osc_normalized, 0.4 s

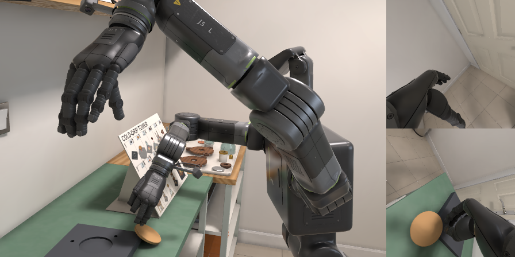R 481 25 78, 39 -11 -92, 14 99 -6, 1, tips 15 36 124, 24 52 125, 6 52 125, -10 40 66, -22 39 60. L 519 483 466, 0 0 -100, -47 -88 0, 96, tips 15 12 123, 21 -106 124, 4 -106 125, -13 -107 122, -28 -104 102. Base. Camera 404 1067 597, -5 -97 -23, -100 4 6

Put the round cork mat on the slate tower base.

[-0.088, -0.065, 0.088, 0.040, -0.069, 0.207, -0.03, 0.000, -0.140, 0.001, 0.000, 0.158, 0.000, 0.000, 0.158, 0.000, 0.000, 0.000, 0.000, 0.000, 0.000, 0.000, 0.000, 0.000, 0.000, 0.000, 0.000, 0.000, -1.00, 0.000, 0.000, 0.000, 0.000, 0.000, 0.000, 0.000, 0.000, 0.000, 0.000, 0.000, 0.000, 0.000, 0.000, 0.000, 0.000, 0.000, 0.000]
